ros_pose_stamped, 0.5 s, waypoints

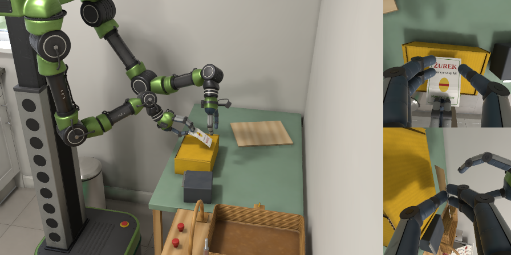R 543 40 957, 96 1 -28, 28 1 96, 0, tips 0 -6 145, 12 6 146, -12 7 146. L 639 37 978, 9 0 -100, 0 -100 0, 36, tips 0 27 146, 12 -26 146, -12 -26 146. Base. Camera 885 -1588 1905, -18 85 -49, 98 21 1
right_pose: {position: {x: 0.5427, y: 0.0399, z: 0.9567}, orientation: {x: 0.562, y: 0.570, z: 0.425, w: 0.423}}
right_gripper: {position: 0.0000}
right_thumb: {thumb_x: 0.0000, thumb_y: -0.0063, thumb_z: 0.1449}
right_index: {index_x: 0.0115, index_y: 0.0065, index_z: 0.1461}
right_middle: {middle_x: -0.0115, middle_y: 0.0075, middle_z: 0.1458}
left_pose: {position: {x: 0.6393, y: 0.0375, z: 0.9775}, orientation: {x: 0.999, y: 0.000, z: 0.043, w: 0.001}}
left_gripper: {position: 0.0356}
left_thumb: {thumb_x: 0.0000, thumb_y: 0.0268, thumb_z: 0.1456}
left_index: {index_x: 0.0115, index_y: -0.0259, index_z: 0.1464}
left_middle: {middle_x: -0.0115, middle_y: -0.0259, middle_z: 0.1464}
base: {forward: 0.0000, left: 0.0000, turn_left: 0.000}

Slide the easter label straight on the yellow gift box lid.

right_pose: {position: {x: 0.5360, y: 0.0417, z: 0.9298}, orientation: {x: 0.582, y: 0.587, z: 0.401, w: 0.395}}
right_gripper: {position: 0.0002}
right_thumb: {thumb_x: 0.0000, thumb_y: -0.0005, thumb_z: 0.1427}
right_index: {index_x: 0.0115, index_y: 0.0000, index_z: 0.1432}
right_middle: {middle_x: -0.0115, middle_y: 0.0016, middle_z: 0.1430}
left_pose: {position: {x: 0.6173, y: 0.0376, z: 0.9140}, orientation: {x: 0.999, y: -0.001, z: 0.043, w: 0.001}}
left_gripper: {position: 0.0362}
left_thumb: {thumb_x: 0.0000, thumb_y: 0.0271, thumb_z: 0.1457}
left_index: {index_x: 0.0115, index_y: -0.0263, index_z: 0.1465}
left_middle: {middle_x: -0.0115, middle_y: -0.0263, middle_z: 0.1465}
base: {forward: -0.0001, left: 0.0000, turn_left: 0.000}
